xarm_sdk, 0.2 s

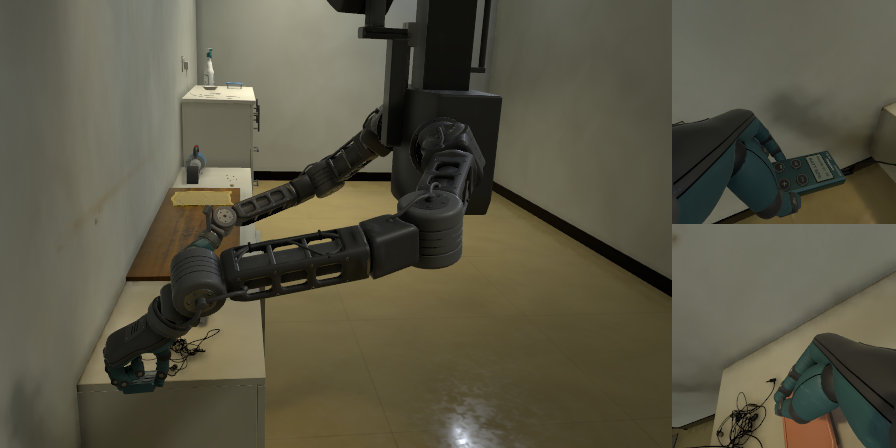R 598 -143 112, -4 93 -36, 89 -14 -44, 0, tips 12 40 124, 18 51 126, 6 44 73, -10 41 65. L 605 535 209, -5 -30 -95, -100 -1 6, 24, tips 14 -21 124, 14 -75 125, 6 -45 63, -10 -43 55. Base. Camera 452 1412 715, -15 -95 -28, -99 15 4
right.set_servo_cartesian([598.3, -143.2, 111.7, -129.6, -55.2, 36.5])
right.set_gripper_position(0)
right.move_thumb(11.9, 40.3, 124.4)
right.move_index(17.9, 51.4, 125.8)
right.move_middle(6.4, 43.7, 73.3)
right.move_ring(-9.9, 40.5, 65.4)
left.set_servo_cartesian([605.4, 535.2, 209.0, 176.3, -17.3, -88.1])
left.set_gripper_position(217)
left.move_thumb(13.8, -20.5, 124.3)
left.move_index(14.0, -75.2, 125.3)
left.move_middle(6.3, -44.8, 63.0)
left.move_ring(-9.9, -42.9, 55.2)
base.move(0.0, 0.0, 0.0)

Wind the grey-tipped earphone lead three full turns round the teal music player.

right.set_servo_cartesian([598.4, -143.1, 111.7, -129.6, -55.2, 36.5])
right.set_gripper_position(5)
right.move_thumb(14.3, 45.8, 122.8)
right.move_index(18.0, 47.7, 124.5)
right.move_middle(6.4, 43.7, 71.3)
right.move_ring(-9.9, 40.6, 63.3)
left.set_servo_cartesian([605.5, 539.2, 210.0, 176.4, -17.4, -88.1])
left.set_gripper_position(86)
left.move_thumb(15.5, -47.3, 116.4)
left.move_index(18.0, -48.1, 118.3)
left.move_middle(6.3, -44.9, 63.1)
left.move_ring(-9.9, -42.1, 55.8)
base.move(0.0, 0.1, 0.0)
